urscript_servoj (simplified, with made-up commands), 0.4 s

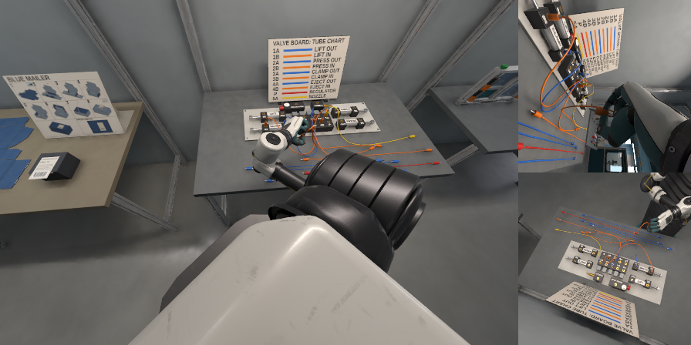R joints -18 26 121 -48 -103 29, 231 -490 195, -45 -67 -59, 69 -68 25, 2, tips 17 34 106, 18 57 108, 6 45 63, -10 43 56, -22 42 51. Torso joints 429. Base. Head -45 60. Camera 38 -51 695, 35 -35 -87, -71 -71 0
servoj([-0.3099, 0.4604, 2.1155, -0.8362, -1.7950, 0.5093])
rq_move(250)
set_thumb([0.017, 0.034, 0.106])
set_index([0.018, 0.057, 0.108])
set_middle([0.006, 0.045, 0.063])
set_ring([-0.010, 0.043, 0.056])
set_little([-0.022, 0.042, 0.051])
set_torso([0.429])
set_base([0.000, 0.000, 0.0000])
set_head([-0.7837, 1.0468])

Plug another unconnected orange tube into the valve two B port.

servoj([-0.2723, 0.6959, 2.0052, -0.5526, -1.7603, 0.5961])
rq_move(255)
set_thumb([0.018, 0.042, 0.102])
set_index([0.020, 0.048, 0.104])
set_ring([-0.011, 0.042, 0.056])
set_little([-0.021, 0.042, 0.051])
set_base([0.000, 0.000, 0.0002])
